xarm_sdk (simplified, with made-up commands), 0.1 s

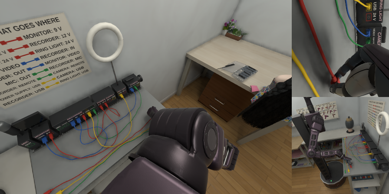R 232 -432 20, -8 -64 -77, 99 -15 3, 1, tips 11 29 105, 14 50 106, 6 37 56, -8 33 51, -17 33 46. Base. Head -59 52. Camera 87 -67 697, 31 -53 -79, -86 -51 0
arm.set_servo_cartesian([231.8, -431.7, 20.3, 178.0, 40.0, 79.9])
arm.set_gripper_position(11)
arm.move_thumb(11.2, 29.4, 105.3)
arm.move_index(14.1, 49.5, 106.4)
arm.move_middle(5.5, 36.6, 56.4)
arm.move_ring(-7.8, 33.2, 51.0)
arm.move_little(-17.3, 32.6, 45.9)
base.move(0.0, 0.0, 0.0)
head.move(-59.5, 52.0)

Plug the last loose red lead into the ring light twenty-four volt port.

arm.set_servo_cartesian([233.1, -426.3, 52.0, 177.9, 39.9, 85.9])
arm.set_gripper_position(0)
arm.move_thumb(13.2, 38.4, 102.3)
arm.move_index(15.1, 39.5, 103.4)
arm.move_middle(5.4, 36.6, 54.8)
arm.move_ring(-7.9, 33.3, 49.6)
arm.move_little(-17.3, 33.6, 43.9)
base.move(-0.1, 0.0, 0.0)
